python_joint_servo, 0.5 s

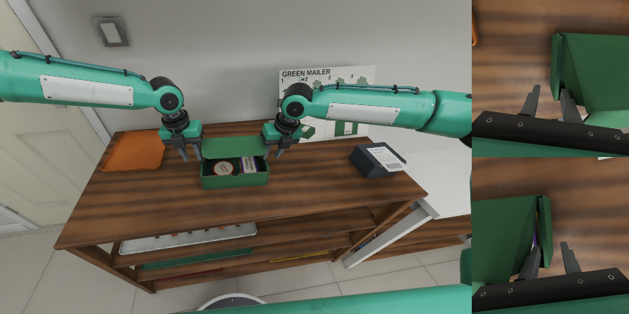R joints 100 45 -100 111 94 -74 58, 561 -161 103, 10 16 -98, 13 -98 -14, 35. L joints 119 30 -121 106 114 -62 56, 553 97 123, 1 -14 -99, -13 -98 14, 35. Torso joints 534. Base. Head -5 45. Camera 135 -7 528, 71 -6 -71, -8 -100 0
right.servo_j([1.743, 0.784, -1.747, 1.936, 1.632, -1.291, 1.017])
right.gripper.move(0.035)
left.servo_j([2.072, 0.525, -2.116, 1.853, 1.990, -1.076, 0.985])
left.gripper.move(0.035)
torso.move(0.534)
base.move(0.000, 0.000, 0.000)
head.move(-0.081, 0.781)

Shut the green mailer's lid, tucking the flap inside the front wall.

right.servo_j([1.735, 0.797, -1.767, 1.981, 1.547, -1.252, 1.059])
right.gripper.move(0.036)
left.servo_j([2.128, 0.543, -2.028, 1.841, 2.060, -1.230, 0.635])
left.gripper.move(0.050)
base.move(0.000, 0.000, 0.001)
